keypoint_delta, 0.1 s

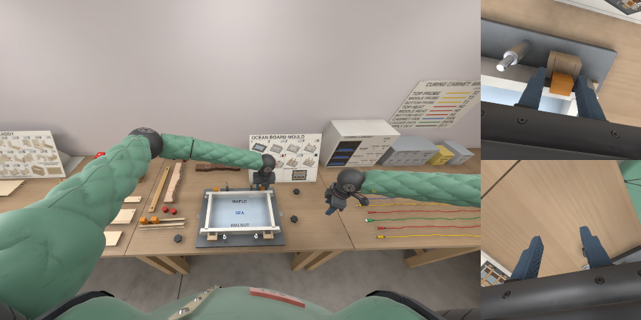R 407 691 357, 0 100 0, -36 0 -93, 51. L 120 761 507, 0 100 0, 100 0 2, 40. Base. Head 0 46. Camera 832, 0 72 69, 100 0 0

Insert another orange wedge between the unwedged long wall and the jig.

R500500500 L500491500 B500500500 E500499
